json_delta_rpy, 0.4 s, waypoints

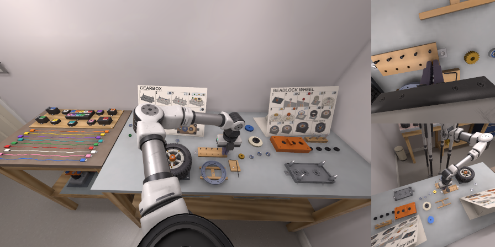R 685 -212 29, 1 0 -100, 0 -100 0, 4. Base. Head 0 42. Camera 254 0 627, 74 0 -67, 0 -100 0

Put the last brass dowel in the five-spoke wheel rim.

{"arm": {"position": {"x": -18.1, "y": 47.2, "z": 57.1}, "rotation": {"roll": 0.1, "pitch": 0.1, "yaw": 24.8}, "grip": 0.00}, "base": {"forward": 0.0, "left": -0.1, "turn_left": 0.0}}
